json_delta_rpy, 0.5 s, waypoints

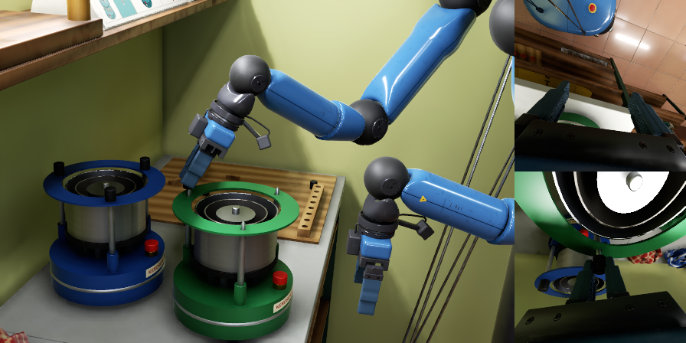R 622 143 261, 47 12 -87, -26 97 -1, 20. L 282 235 100, 6 0 -100, 0 100 0, 94. Base. Camera 429 1271 719, 5 -93 -36, -100 -8 5

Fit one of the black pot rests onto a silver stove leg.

{"right": {"position": {"x": -0.3, "y": -0.3, "z": -11.7}, "rotation": {"roll": 0.3, "pitch": 0.4, "yaw": 0.0}, "grip": 0.00}, "left": {"position": {"x": -0.6, "y": 0.1, "z": 0.0}}, "base": {"forward": -0.2, "left": 0.3, "turn_left": 0.0}}
